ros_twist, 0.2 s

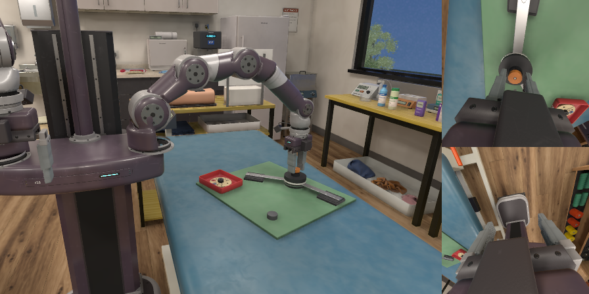R 341 -75 277, 0 0 -100, 0 -100 0, 94. L 24 702 76, 0 1 -100, 31 -95 -1, 38. Base. Camera 943 119 518, -90 29 -33, 30 95 1

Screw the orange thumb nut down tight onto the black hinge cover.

right_twist: {linear: {x: 0.000, y: 0.000, z: 0.000}, angular: {x: 0.00, y: 0.00, z: 0.00}}
right_gripper: {position: 0.094}
left_twist: {linear: {x: 0.001, y: -0.001, z: 0.000}, angular: {x: -0.01, y: -0.03, z: 2.05}}
left_gripper: {position: 0.038}
cmd_vel: {linear: {x: 0.000, y: 0.000}, angular: {z: 0.00}}
